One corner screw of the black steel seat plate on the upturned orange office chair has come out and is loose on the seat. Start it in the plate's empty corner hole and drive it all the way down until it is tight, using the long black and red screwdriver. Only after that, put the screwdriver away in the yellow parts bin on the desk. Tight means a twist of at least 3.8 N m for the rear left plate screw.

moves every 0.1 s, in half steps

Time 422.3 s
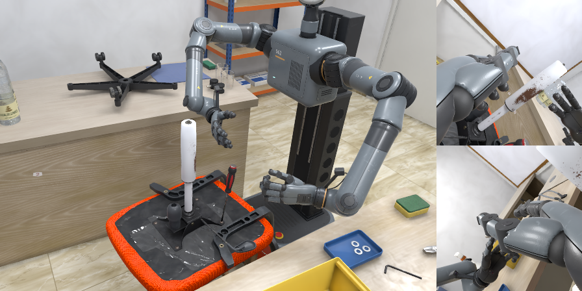C532 R522649508586500450450500414041t574575594i532632607m506632619r481617618e484599621 L547664468446500584584500554000t566405580i527419605m506415611r484421605e627600483

Rt489536473m500526483r496536477
Rt489516489i501505494
Rt495504498i499492506m500498501r499506494
Rt501499501i497469515m500478511r501490507
Rt503496502i495451509m500455511r503465515
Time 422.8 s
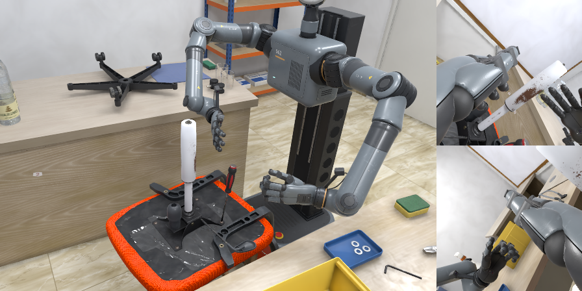C532 R523649508586500450450500414011t563600576i531621611m506633615r479635605e484599621 L547664468446500584584500554000t566405580i527419605m506415611r484421605e627600483

Rt504496503i496453499m500447501r505448509
Rt504496503i498472494r504455499
Rr502471492
Ri500496498m500494496
hold
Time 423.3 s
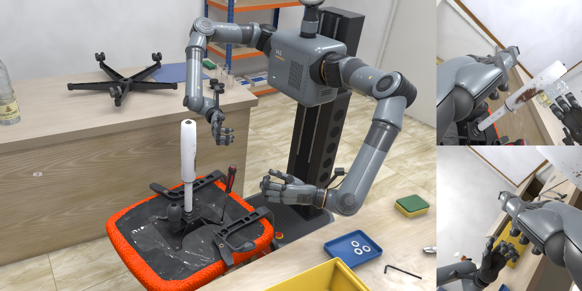C532 R523649508586500450450500414000t567595580i527582606m506586612r484579606e484599621 L547664468446500584584500554000t566405580i527419605m506415611r484421605e627600483

R500506496
R504532482496500504500
R510558469493500507500
R510570463493500507500
R510568463491500507500
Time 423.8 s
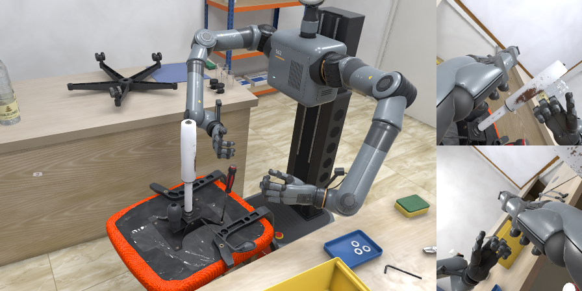C532 R524661501587501450450493413000t567595580i527581605m506585611r484579606e486609614 L547665468446500584584500554000t566405580i527419605m506415611r484421605e627600483

R509566471491500507500
R506560481493502507500
R503556488493502507500
R503552494493500507500
R502550498495500507500
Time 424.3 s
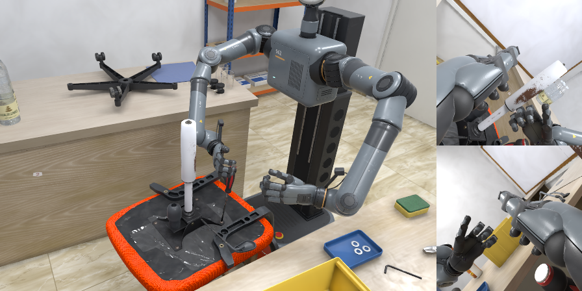C532 R526677497587503450451484414000t567595580i527581605m506585611r484579606e491625607 L547664468446500584584500554000t566405580i527419605m506415611r484421605e627600483

R502548500495502505500
R507540505496502504500
R511530507498500504500
R517516510498500502500
R517510512
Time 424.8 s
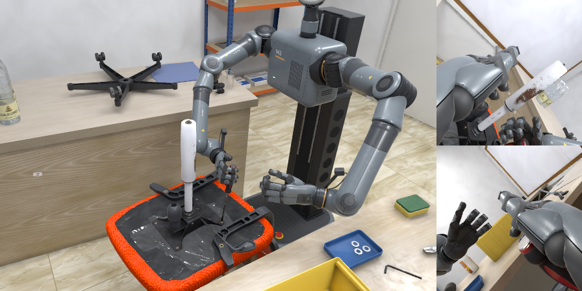C532 R529685498586504450451479415000t567595580i527581605m506585611r484579606e494633606 L547664468446500584584500554000t566405580i527419605m506415611r484421605e627600483

R511504507
hold
hold
Ri500498499m500498499r500498499
R504502496i499487493m500485493r501487492
R509504495
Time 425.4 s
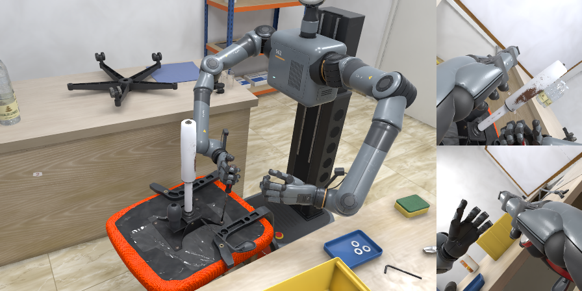C532 R530686498586504450451479415000t567595580i527574601m506576607r485571601e494634606 L547664468446500584584500554000t566405580i527419605m506415611r484421605e627600483

R506502497i499488493m500486492r501487492
Ri499490491m500489490r501489491
Ri499491491m500490490r501490490
Ri500492490m500491489r500492490
Ri500493490m500493489r500494489
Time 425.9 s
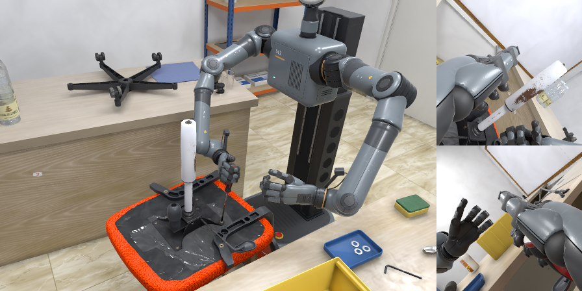C532 R531686498586504450451479415000t567595580i526559587m506559591r486555587e495634606 L547664468446500584584500554000t566405580i527419605m506415611r484421605e627600483

Ri500494490m500493489r500494489
R500500500i500494490m500493488r500494489
Ri500494489m500493488r500498498
Ri500495489m500494488r500502502
Ri500500499m500500499r500500499
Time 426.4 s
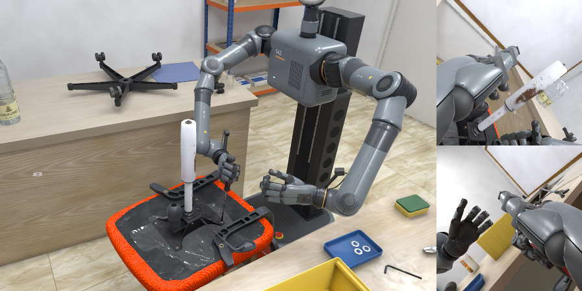C532 R531686498586504449451479415000t567595580i525549572m506549575r486551580e495634606 L547664468446500584584500554000t566405580i527419605m506415611r484421605e627600483

Rt499500500i500500499m500500499
Ri500500499m500500498r500499498
Ri500500498m500500498r500499498
Rt497501499i500500498m500500498r500499498
Rt496502499i500500497m500499497r500499497
Rt495502499
Rt494503499
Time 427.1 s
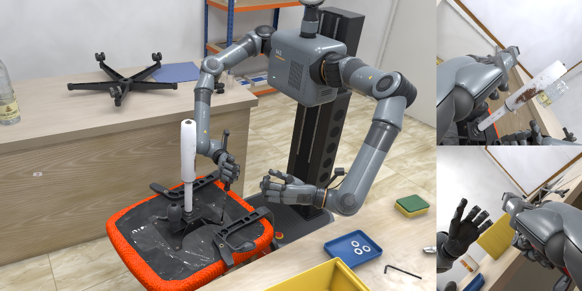C532 R531686498586504450451479415000t562597579i525549571m506548574r486549576e495634606 L547664468446500584584500554000t566405580i527419605m506415611r484421605e627600483

Ri500500497m500500497r500499497
Rm500500497
Rt499500500i500500497
R498500498t503499500i500500498
R490498483507500493500t506498501
R480496465514500487500t508497501i500500498m500500497
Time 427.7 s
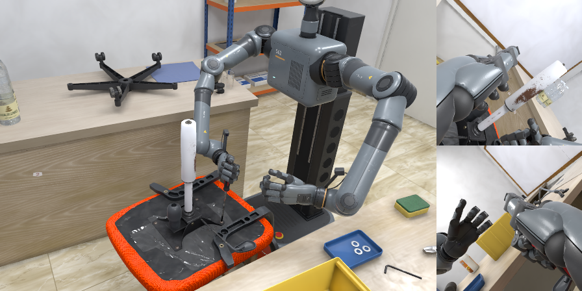C532 R530685497586503450451482415000t561598578i525549570m506548573r486549574e495634605 L547664468446500584584500554000t566405580i527419605m506415611r484421605e627600483

R475498459516500486500m500500498
R473500457518500484500
R475500457518500484500m500500498
R475500457516500484500r500500499
R475500459514500484500i500500499
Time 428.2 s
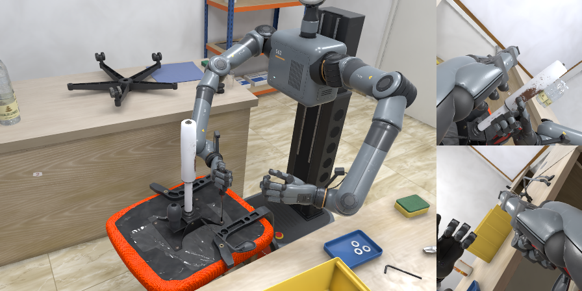C532 R524684486587501450450500413000t567595579i525548570m506548573r486548574e501631596 L547664468446500584584500554000t566405580i527419605m506415611r484421605e627600483

R476498461514500484500
R487498474509500489500
Rr500500499
hold
Rm500500499
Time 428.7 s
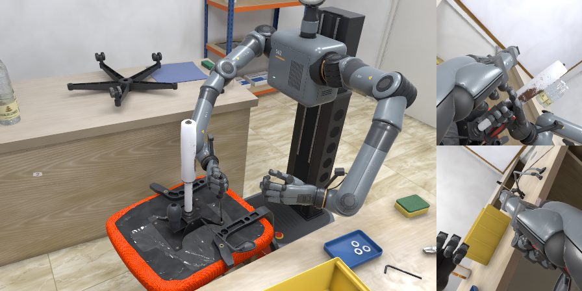C532 R520684480587498450451512414000t567595579i525548570m506547573r486548573e507632592 L547664468446500584584500554000t566405580i527419605m506415611r484421605e627600483

hold
Rr500500499
Rt500499500i500500502m500501503r500500503
Ri500505516m500507517r500504515
Rt499500500i501524531m500528534r499520528
Ri502527529m500532532r498525526
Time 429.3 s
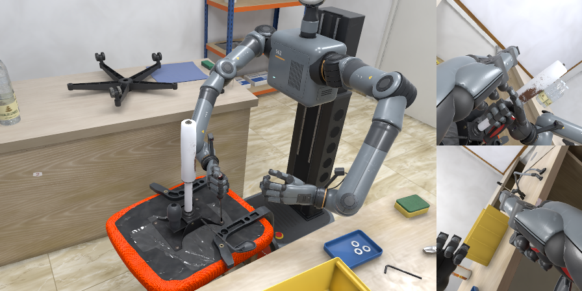C532 R520684480587498450451512414000t567594579i525553586m506554591r486553588e507632592 L547664468446500584584500554000t566405580i527419605m506415611r484421605e627600483

hold
Ri501514506m500515506r499513506
Ri501508502m500508502r499508503
hold
R499498508
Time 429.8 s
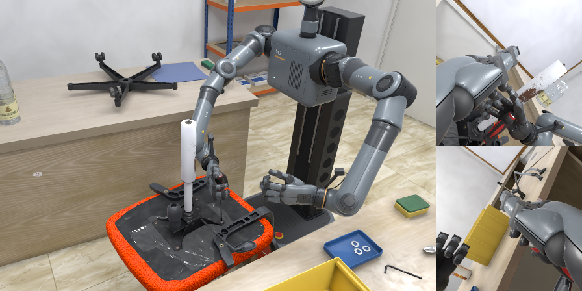C532 R520684480587498450451512414000t566595579i527580604m506584611r484578605e507632592 L547664468446500584584500554000t566405580i527419605m506415611r484421605e627600483

R500496520
R499494528500498498500r500501500
R493494527502492498500
R491496525502486498500
R491498525500486498500
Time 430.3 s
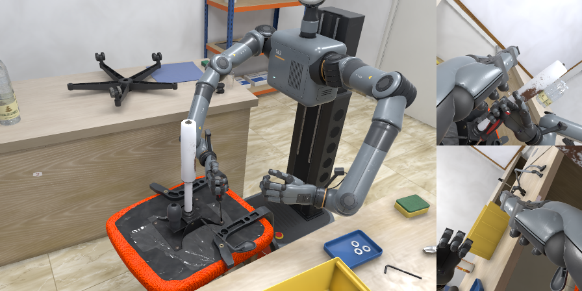C532 R519683486589497455455513412000t566595579i527581604m506585611r484579606e502628595 L547664468446500584584500554000t566405580i527419605m506415611r484421605e627600483

R497498524498486500500
R504500521496488504500
R508500515495492505500
hold
hold
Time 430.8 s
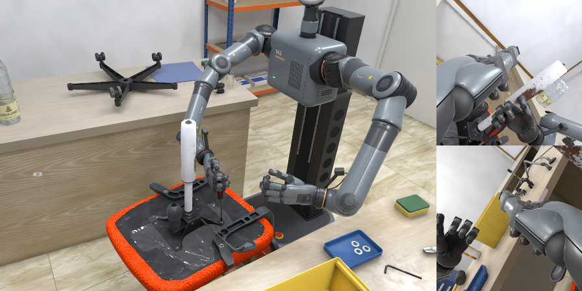C532 R519683491593498462463510408000t566595579i527581604m506585611r484579606e501628596 L547664468446500584584500554000t566405580i527419605m506415611r484421605e627600483

hold
R500506502
R502510502i499492497m500491496r501492496
R508508499496500502500i499487493m500486492r501486493
R514504498494500503500i499487493m500486492r501487492
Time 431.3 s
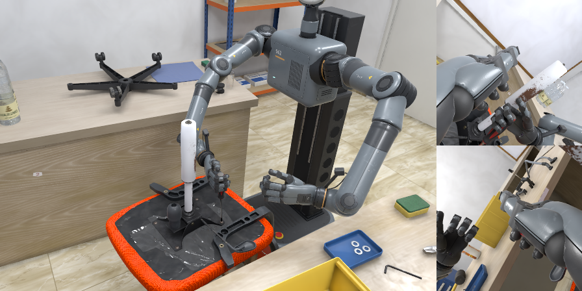C532 R520684491593498462463509408000t566595579i527573601m506577607r485572602e502630595 L547664468446500584584500554000t566405580i527419605m506415611r484421605e627600483

Ri499489492m500488491r501488491
R504500500i499491491m500489490r501490490
Ri500492490m500490490r500501501
Ri500493490m500492489
Ri500500501m500493489
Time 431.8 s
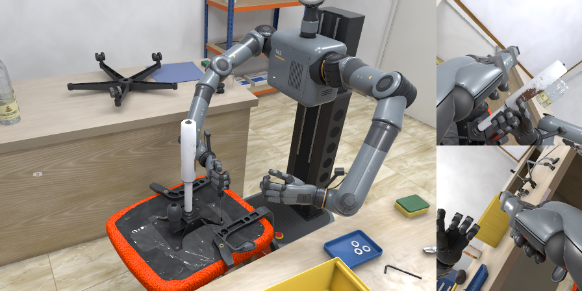C532 R522684491593498462463507408000t566595579i526557585m506558590r485564597e502630595 L547664468446500584584500554000t566405580i527419605m506415611r484421605e627600483

Rm500493489
Rm500495492
Rt500501499i500507511m500498500r500501501
Rt497504498i502530523m500505523r499510510
Rt497504497i505560519m500544542r497533518
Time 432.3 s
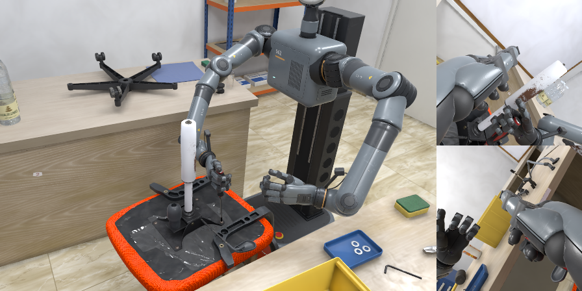C532 R522684491593498462463507408000t566597578i527577609m506554596r485571604e502630595 L547664468446500584584500554000t566405580i527419605m506415611r484421605e627600483

Rt493506496i507573495m500591522r495560510
Rt493505497i505547488m500587499r494561494
Ri502521487r496541485
Rt497502499m500515489r499514491
Rt501498502i498482511m500498501r500504497
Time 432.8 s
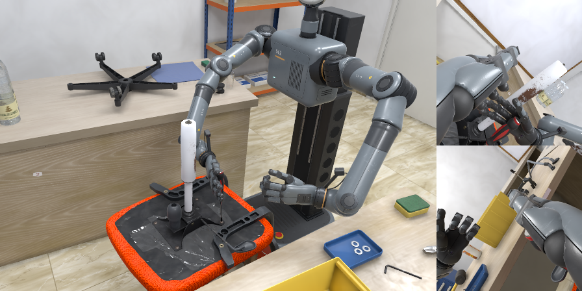C532 R522684491593498462463507408023t558603574i533638601m506647607r479637603e502630595 L547664468446500584584500554000t566405580i527419605m506415611r484421605e627600483

Rt503488511i494436515m500452519r502481512
Rt497477520i492409483m500405499r507427511
Rt484469523i494427453m500405459r508402475
Rt479472519m500442444r506426443
Rt484486507
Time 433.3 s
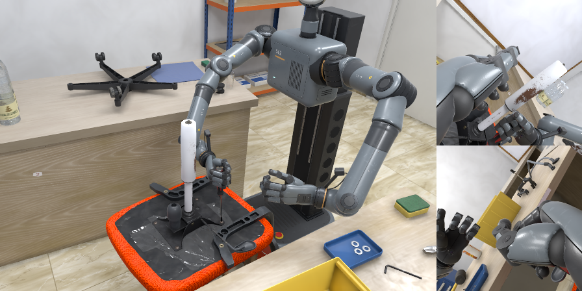C532 R521684491593499462463507408000t544570600i524541572m506540576r487538574e502630595 L547664468446500584584500554000t566405580i527419605m506415611r484421605e627600483

Rt493493502m500498487r500498473
Rt497497500i500501494m500500495r500501488
Rt497497502i500501493m500500494r500502488
R502500502500498502500t498499501i500501492m500501493r500502488
R517502496495498505500t498499501i500502492m500501492r499503487
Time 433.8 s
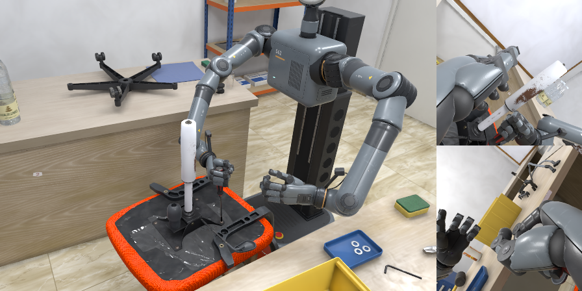C532 R522684490592498461461504408000t540564602i524540570m506538571r487536567e502631595 L547664468446500584584500554000t566405580i527419605m506415611r484421605e627600483

R531502492493498507500m500501492
R525502495495496505500i500502491m500502491r499504487
Ri501503491m500502491r499505487
Ri501503490m500503491r499506487
R504500502500496498500m500503490
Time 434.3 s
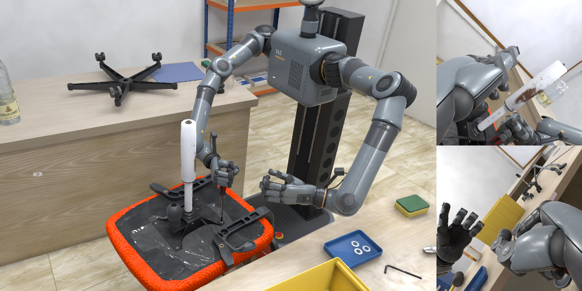C532 R526685489592501460460500408000t540563602i524540569m506537569r487535565e503631595 L547664468446500584584500554000t566405580i527419605m506415611r484421605e627600483

Rt498501499i501504490m500504490r499507487
Ri501504489r499507486
R502500500500496498500m500505490
R501502492500510498500i501505489
R498504486500524496500m500506490r499507486
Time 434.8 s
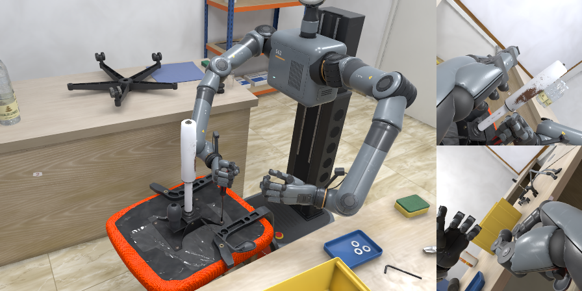C532 R526685487588501453453499412000t539563602i524539568m506537567r487534563e501631596 L547664468446500584584500554000t566405580i527419605m506415611r484421605e627600483

R494506485500532498500r499508486
R491506487500534498500
R489506489500536496500
R489506491500536496500
R493508495500522498500
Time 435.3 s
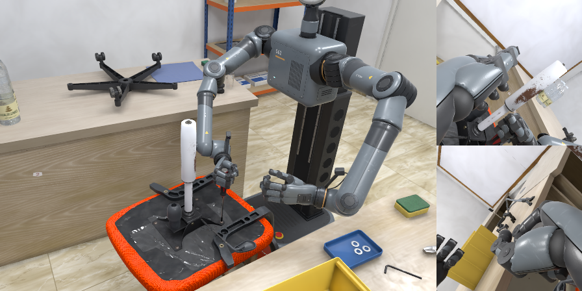C532 R524684483570501429429499430000t539562602i524539567m506535565r487533561e497638604 L547664468446500584584500554000t566405580i527419605m506415611r484421605e627600483

Rm500508493r499509489
hold
R496506500500502496500
R494508499500506496500m500509494r499510490
R490508497500518496500e507542523
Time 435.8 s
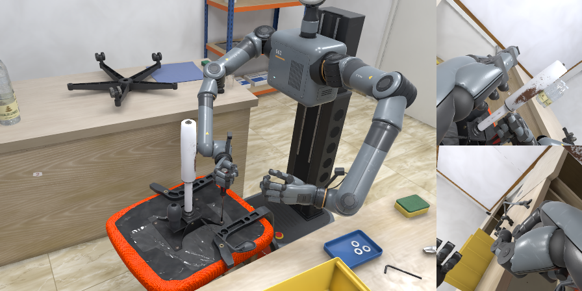C532 R523684482568501427427499432000t539562602i524539566m506536566r487533560e498640605 L547664468446500584584500554000t566405580i527419605m506415611r484421605e627600483

R489508495500532496500e518570536
R485510494500540498500i501506492m500509495r499510491e530582536
R483512494500540498500t498503499r499510493
R484512496502530496500t498503499r499511494
hold
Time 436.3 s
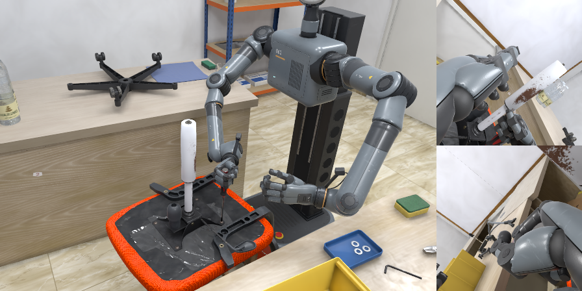C532 R521684480550501413413498450000t539561603i524538565m506535564r487532557e502654612 L547664468446500584584500554000t566405580i527419605m506415611r484421605e626600483

Rt498503499r499512496
Ri501507494
R490512501500516496500r499512497
R486512498500530498500m500511498
R480512496500544498500i501508494
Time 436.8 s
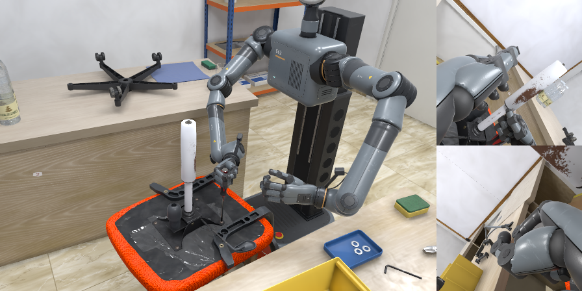C532 R520684479544500410410498456000t539561604i524538565m506535564r487531556e504656612 L547664468446500584584500554000t566405580i527419605m506415611r484421605e626600483

R476512495500550496500m500511499r499513498
R476512497500552496500i501508495
R482514500500542498500m500512500r499514500
Rr499515501
Rt499503498i501508495
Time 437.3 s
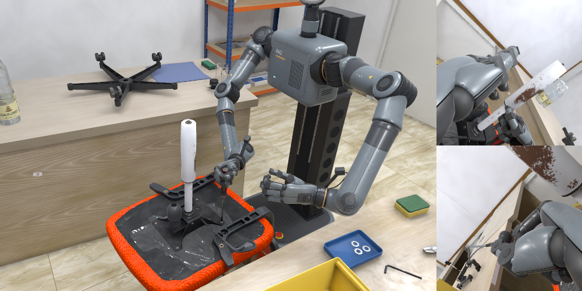C532 R517684478526502403403499474000t538562603i524539565m506535564r488530555e512664612 L547664468446500584584500554000t566405580i527419605m506415611r484421605e626600483

R488512501m500513501r499516503
R488512501496520498500
R484512500496534498500m500513502r499517504
R478512501496548500500e560522469
R478512501496554500500i501508495m500511498e560508455
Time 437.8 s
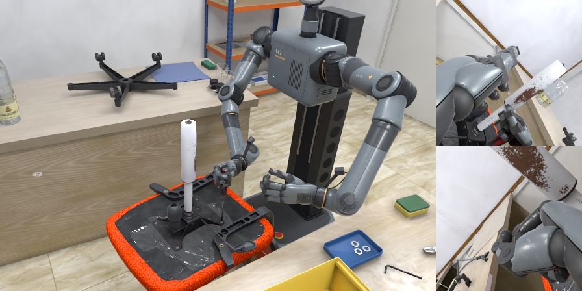C532 R514683478510502401401499490000t538563603i525541565m506546568r488531560e516666611 L547664468446500584584500554000t566405580i527419605m506415611r484421605e626600483

R476512501496552500500t498503499m500506496r499516500e552494450
R480512502496538500500m500505495e541494460
Rt498503498
Rm500504494
Rt498504498m500503494
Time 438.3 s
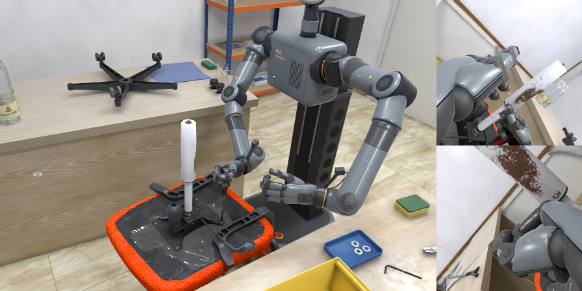C532 R512683477499502400400499501000t537563602i525543565m506546569r488531559e520665606 L547664468446500584584500554000t566405580i527419605m506415611r484421605e626600483

R487512505496518500500t498504498i501505494m500502493
R494508503496506500500i501504494r498517502e497492492
R500506504494490497500m500501492e472482501
R504506502494480497500t499505497m500500492r498518502
R508506503496476500500
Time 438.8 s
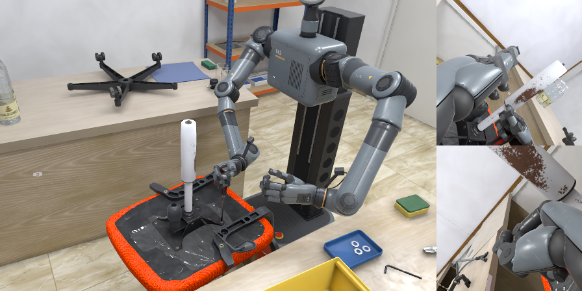C532 R515684478516502401401500484000t537563603i525544566m506546569r488532562e512661608 L547664468446500584584500554000t566405580i527419605m506415611r484421605e626600483

R510504503496472500500m500499491r498517501
R512504503494468499500t498505496i500502494m500498491
R513504506494466499500e469472506
R511504507496466500500t498506496i500502493m500498490r499508494e471470503
R507504505498478498500m500497490 L498500500
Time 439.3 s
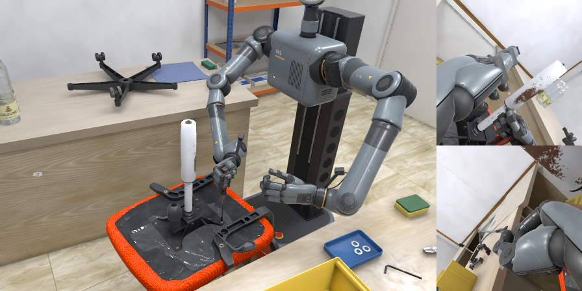C532 R519684480543502410410500457000t537564602i525544566m506545568r487541568e503654611 L547664468446500584584500554000t566405580i527419605m506415611r484421605e626600483

R502504500496490498500i500501493r499507493
Rr499506492 L500502498
Rm500496489r499506491
R500504500i500500492r499506491 L498500500
R487502492497494494500t499507496m500496489r499505490 L498500500
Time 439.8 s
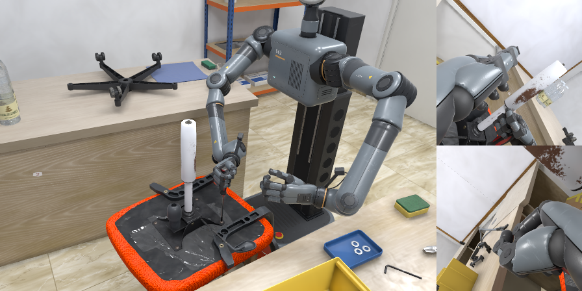C532 R519684479543502410410500457000t537564602i525544566m506543567r487540567e502653611 L547664468446500584584500554000t566405580i527419605m506415611r484421605e626600483

R474500485499494488500i500499492m500496490
R472500483500494486500t499507495r499505490
R476500485500494486500m500496489r499505489
R485498492i500499492
Ri500498491r499505489
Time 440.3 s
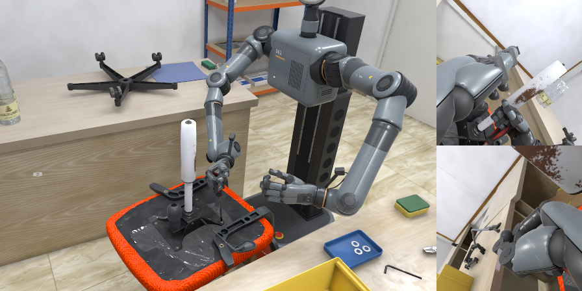C532 R513684476542502409410511458000t537564602i525544565m506540566r487539566e502651609 L547664468446500584584500554000t566405580i527419605m506415611r484421605e627600483

Rt498508494r499506488
Rr499505488
Rt500501499i500498500m500500499r500500497
Rt505504499i499497511m500499501r500499497
Rt517515493i500518544m500505531r500499514
Rt522527484i505566550m500545557r499524546
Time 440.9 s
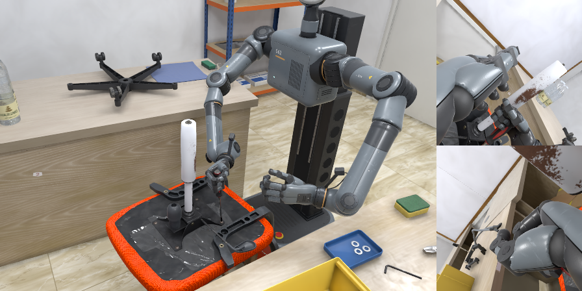C532 R513684476543501410410510457000t545565603i524540581m506538574r487537570e502651608 L547664468446500584584500554000t566405580i527419605m506415611r484421605e627600483

R502498502496494498500t516535475i509598520m500603539r494577547
Rt501529477i508579492m500606504r491600519
R500500502t496517485i504537482m500569477r492584484
Rt495506495i501511490m500514491r497531485
Ri500497501m500498502r499507493
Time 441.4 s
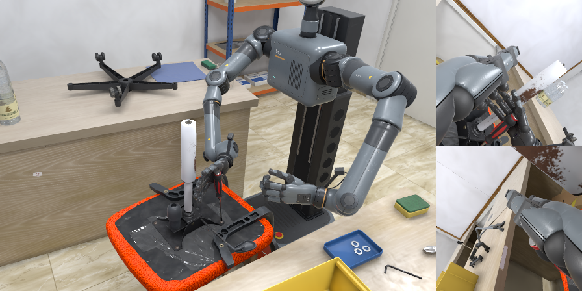C532 R513684476545500411411510455026t561601575i533638602m506648606r479639602e501649608 L547664468446500584584500554000t566405580i527419605m506415611r484421605e627600483

Rt501499501i497475511m500479512r501490506
Rt502498501i496457508m500459510r503471511
Rt502497502i496456499m500450500r504455505
Rt503497502i497471495m500460492r504456497
Rt503497502i499486497r502472494
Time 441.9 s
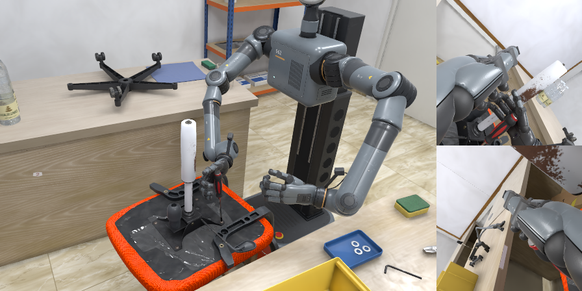C532 R513684476546500411411510455000t564598577i528588607m506592614r483593611e501649608 L547664468446500584584500554000t566405580i527419605m506415611r484421605e626600483

Rt504497502i499493498r501488497
Rt503497502r500494498
R502500502m500499500
R507498513498490500500t500499501
R513494526496480500500
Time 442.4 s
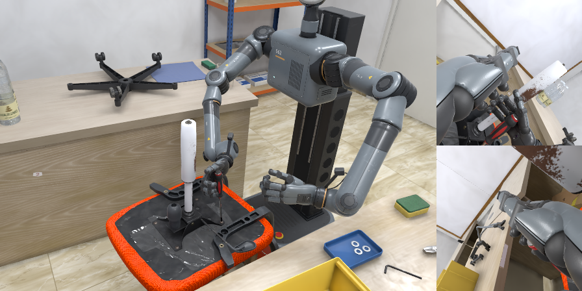C532 R514684477548499412413510452000t568594580i527581605m506585611r484579606e500649609 L547664468446500584584500554000t566405580i527419605m506415611r484421605e627600483

R512492532498474498500
R508492533498470496500t499501500
R503494529500466496500
R501494524502462496500t499501499
R504494519500462498500
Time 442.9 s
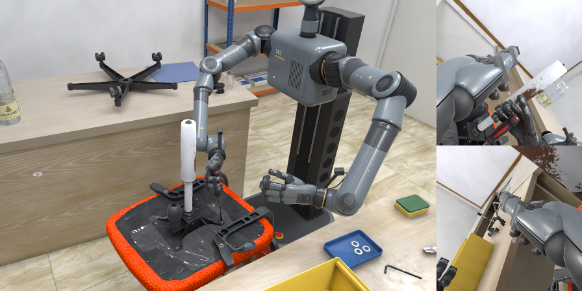C532 R516683486571497429430513430000t567595580i527581605m506585611r484579606e493634607 L547664468446500584584500554000t566405580i527419605m506415611r484421605e627600483

R509496513498462502500
R509498509498462502500
R503498508498464500500
R499498506498478500500
R500498502500492500500
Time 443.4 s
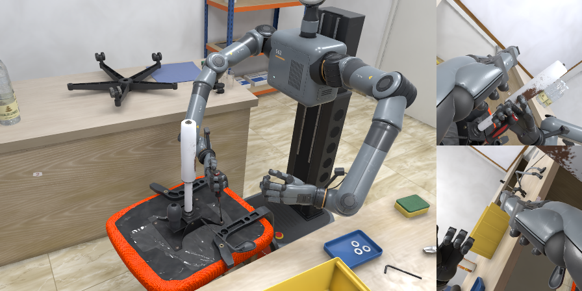C532 R518683490589496454455511412000t567595579i527581605m506585611r484579606e498628598 L547664468446500584584500554000t566405580i527419605m506415611r484421605e627600483

hold
hold
hold
Rt507491506i500502506m500501501
Rt512468521i500510516m500506506r500504504
